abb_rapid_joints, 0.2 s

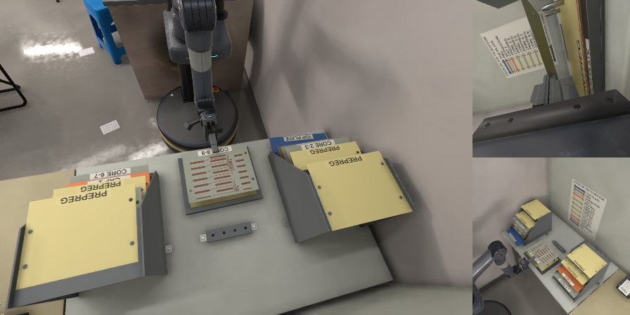R joints 0 74 96 -1 -80 90, 656 2 74, 100 1 1, 1 0 -100, 0. Torso joints 524. Base. Camera 1041 -71 798, -42 17 -89, 22 97 8
MoveAbsJ [0.1,73.8,95.8,-0.6,-80.1,89.9], vmax, fine, tool0;
g_MoveTo 0.0;
Set_torso [523.8];
Set_base [0.0,0.0,0.0];

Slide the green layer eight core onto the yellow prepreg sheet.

MoveAbsJ [0.4,74.4,95.3,-0.9,-80.2,89.9], vmax, fine, tool0;
